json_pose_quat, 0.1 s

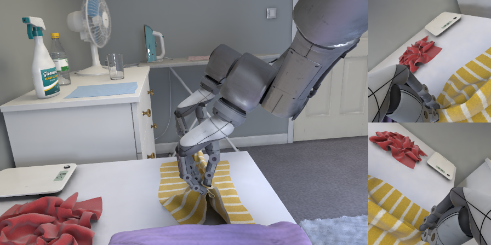R 621 -136 276, -6 1 -100, 100 -2 -6, 0, tips 18 45 133, 26 56 136, 9 57 136, -11 52 132. L 626 105 274, -6 0 -100, -100 1 6, 0, tips 17 -41 135, 25 -54 136, 7 -54 137, -11 -52 132. Base. Camera 677 683 581, -4 -96 -29, -100 6 -6
{"right": {"position": [0.621, -0.136, 0.276], "rotation": [0.023, -0.713, -0.701, 0.018], "gripper": 0.000, "thumb": [0.018, 0.045, 0.133], "index": [0.026, 0.056, 0.136], "middle": [0.009, 0.057, 0.136], "ring": [-0.011, 0.052, 0.132]}, "left": {"position": [0.626, 0.105, 0.274], "rotation": [0.023, 0.702, -0.711, -0.021], "gripper": 0.000, "thumb": [0.017, -0.041, 0.135], "index": [0.025, -0.054, 0.136], "middle": [0.007, -0.054, 0.137], "ring": [-0.011, -0.052, 0.132]}, "base": [0.000, 0.000, 0.000]}

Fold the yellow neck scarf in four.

{"right": {"position": [0.615, -0.135, 0.268], "rotation": [0.028, -0.713, -0.700, 0.019], "thumb": [0.023, 0.083, 0.112], "index": [0.019, 0.031, 0.123], "middle": [0.006, 0.042, 0.129]}, "left": {"position": [0.619, 0.107, 0.263], "rotation": [0.024, 0.702, -0.711, -0.023], "thumb": [0.023, -0.084, 0.111], "index": [0.018, -0.029, 0.122], "middle": [0.005, -0.039, 0.128], "ring": [-0.011, -0.051, 0.132]}}
